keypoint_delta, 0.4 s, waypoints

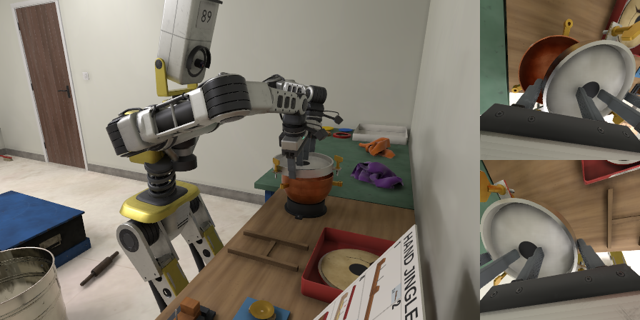R 167 313 888, 10 97 21, -44 23 -87, 66. L 230 311 1006, -12 97 -22, -43 -25 -86, 66. Base. Camera 504, -1 30 95, 100 2 0

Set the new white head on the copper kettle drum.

R527516551503495502509499511 L524517543502498499499499490 B500500500
